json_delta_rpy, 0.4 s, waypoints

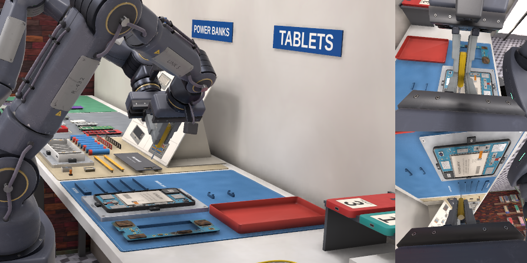R 443 16 1025, -1 71 -70, -100 -1 0, 15. L 442 37 1009, 1 -71 -71, -100 -1 0, 15. Base. Camera -86 -1355 1301, 40 90 -18, 92 -40 4

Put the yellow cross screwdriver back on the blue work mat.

{"right": {"position": {"x": 0.2, "y": 0.4, "z": 0.2}, "rotation": {"roll": 0.1, "pitch": -0.1, "yaw": -0.1}, "grip": 0.35}, "left": {"position": {"x": -0.4, "y": -0.3, "z": -0.1}, "rotation": {"roll": 0.0, "pitch": -0.1, "yaw": -0.1}, "grip": 0.00}, "base": {"forward": -0.1, "left": 0.1, "turn_left": 0.0}}
